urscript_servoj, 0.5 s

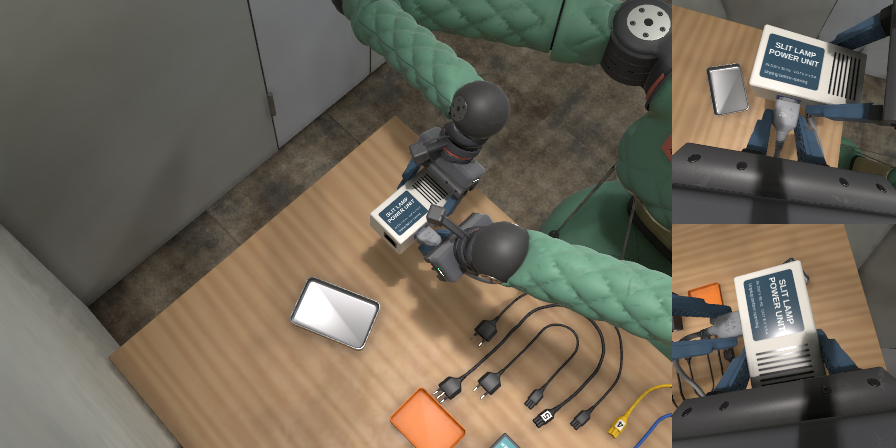R joints 86 55 -54 133 -100 105 66, 620 -227 232, 51 4 -86, 9 -100 0, 75. L joints 139 19 -122 109 -34 37 -25, 653 -155 238, 6 -55 -83, -99 -11 0, 29. Torso joints 446. Camera 1048 175 1506, -21 -33 -92, -80 60 -3
servoj([1.5003, 0.9649, -0.9462, 2.3175, -1.7421, 1.8298, 1.1434]) # right
rq_move(81) # right
servoj([2.4259, 0.3384, -2.1309, 1.9068, -0.5859, 0.6383, -0.4335]) # left
rq_move(188) # left
set_torso([0.446])

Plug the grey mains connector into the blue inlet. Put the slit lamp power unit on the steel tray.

servoj([1.4910, 0.9602, -0.9329, 2.3209, -1.7256, 1.7897, 1.1033]) # right
rq_move(105) # right
servoj([2.4130, 0.3262, -2.1190, 1.9032, -0.5883, 0.5998, -0.4258]) # left
rq_move(255) # left
